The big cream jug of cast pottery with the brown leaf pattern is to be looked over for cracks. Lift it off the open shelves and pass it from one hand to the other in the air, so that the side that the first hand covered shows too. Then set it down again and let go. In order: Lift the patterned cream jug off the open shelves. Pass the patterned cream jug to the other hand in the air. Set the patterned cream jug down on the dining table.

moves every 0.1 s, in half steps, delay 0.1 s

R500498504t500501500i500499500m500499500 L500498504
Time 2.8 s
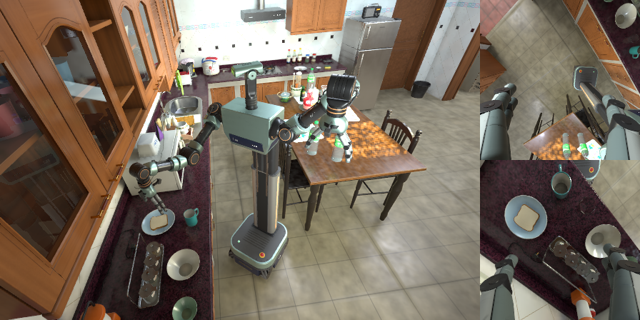C539 R373730454500600500583500444126t500425646i512574647m488574647e415699516 L571629419500600500417500556126t500575645i512426647m488426647e602603486

R507508501497500504500t500509500i500491500m500491500
R518526495491500509500t500512500i500488500m500488500
R531538494485498515500t500511499i500489499m500489499
R540542498478498519500t500508499i500490499m500490499
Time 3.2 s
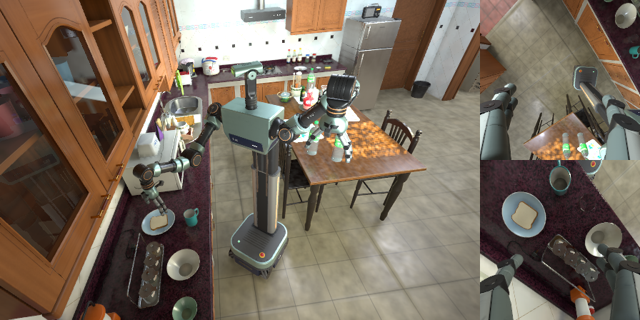C539 R377736452492599493583502444105t500438645i512560647m488560647e420706518 L571629419500600500417500556126t500575645i512426647m488426647e602603486

R539526504473500522500t500506500i500489500m500489500
R530502513469500522500t500506500i500488500m500488500
R516466521468498520500t500506500i500488500m500488500
R503436530466496517500t500507500i500488500m500488500
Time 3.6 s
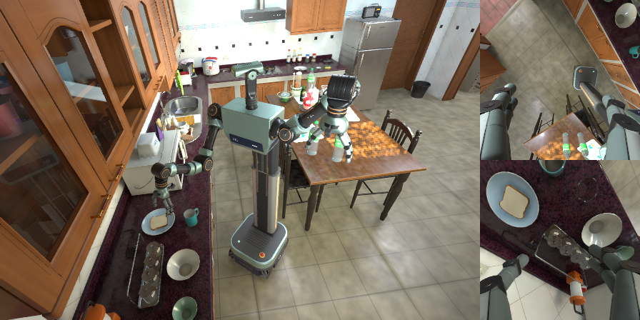C539 R382736454479594473583503444086t500445646i512548647m488548647e432722527 L572629419500600500417500556126t500575645i512426647m488426647e602603486

R493414533466496517500t500508500i500488500m500488500
R485400535467498516500t500509500i500488500m500488500
R485394535471498514500t500509500i500488500m500488500
R485396535475498513500t500509500i500488500m500488500
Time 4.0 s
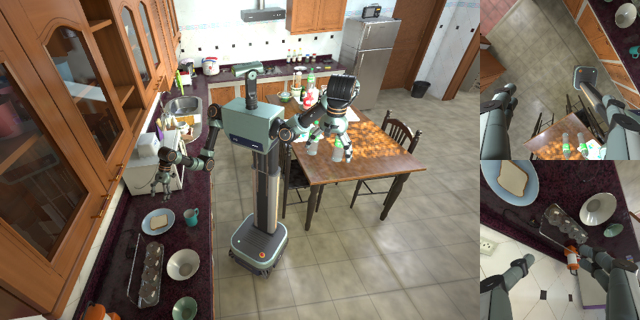C539 R379713461469581450584499446059t500456646i512532647m488532647e428725534 L571629420500600500417500556126t500575645i512426647m488426647e602602485

R487394535476498515500t500509500i500494500m500494500
R489392534476498515500t500512500i500495500m500495500
R490394535478496514500t500512500i500496500m500496500
R490392535478498514500i500499500m500499500
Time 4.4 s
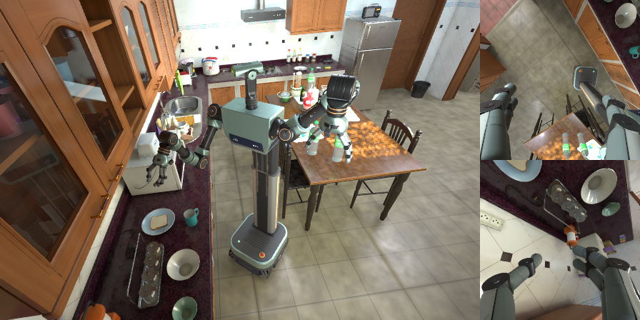C539 R377690467461567437585500448039t500469646i512525647m488525647e417722537 L571629419500600500417500556126t500575645i512426647m488426647e602603485

R490392535479498516500t500508498i500492498m500492498
R492392536479500516500t500504500i500499500m500499500
R495396537481500515500t500507498i500495499m500495499
R497396536482500517500t500514496i500491498m500491498
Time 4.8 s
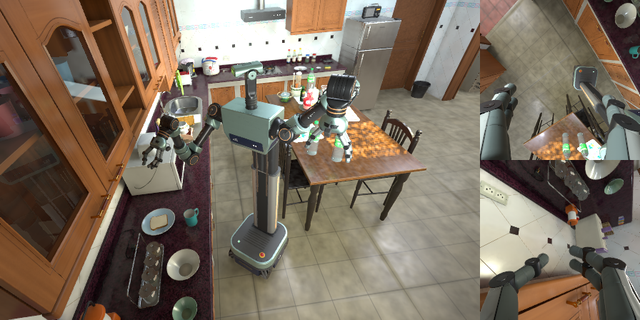C539 R375670473455554429585502448029t500475645i512522646m488522646e404713540 L571629420500600500417500556126t500575645i512426647m488426647e602603485

R496396539483500519500t500499501i500502501m500502501
R495396541483502519500t500495502
R496398543483502519500
R497400545485502518500
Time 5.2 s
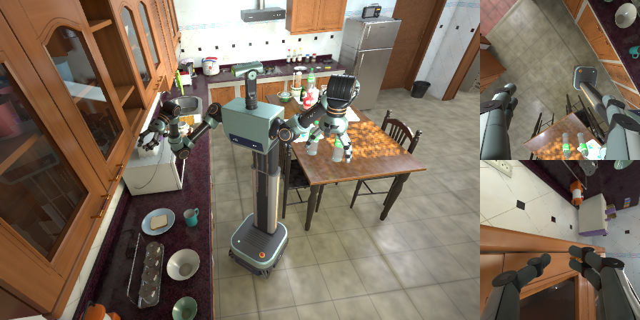C539 R374648481448538423584507446030t500476645i512523647m488523647e393702543 L571629420500600500417500556126t500575645i512426647m488426647e602603485

R496400548485502518500i500501500m500501500
R496400550486504517500
R498402554486504517500
R497402557488504516500
